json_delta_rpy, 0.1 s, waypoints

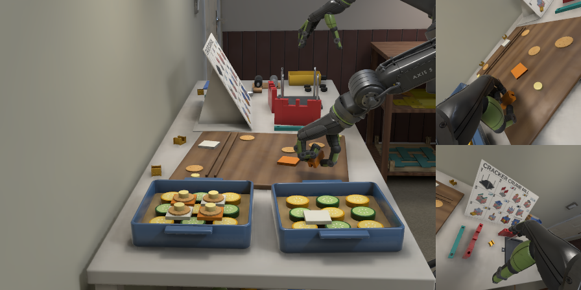R 420 71 1117, 0 0 -100, 100 0 0, 96, tips 15 -12 123, 21 106 124, 4 106 125, -13 107 122, -28 104 102. L 261 571 919, 3 -1 -100, -100 5 -3, 8, tips 18 -31 107, 18 -63 107, 6 -43 71, -10 -41 63, -21 -39 57. Base. Camera -110 1729 1367, 45 -84 -31, -88 -47 -2

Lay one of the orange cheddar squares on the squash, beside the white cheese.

{"right": {"position": {"x": 0.7, "y": 0.1, "z": -0.4}, "rotation": {"roll": 0.1, "pitch": 0.0, "yaw": 0.0}, "thumb": {"thumb_x": -0.1, "thumb_y": 0.0, "thumb_z": 0.0}}, "left": {"position": {"x": -9.3, "y": 17.7, "z": 20.0}, "grip": 0.06, "thumb": {"thumb_x": 0.1, "thumb_y": -0.8, "thumb_z": -0.2}, "index": {"index_x": 0.2, "index_y": 1.4, "index_z": -1.1}, "middle": {"middle_x": 0.0, "middle_y": 0.0, "middle_z": 1.7}, "ring": {"ring_x": -0.1, "ring_y": -0.3, "ring_z": -0.6}, "little": {"little_x": 0.3, "little_y": 0.0, "little_z": 1.3}}, "base": {"forward": -0.5, "left": 0.6, "turn_left": 0.0}}
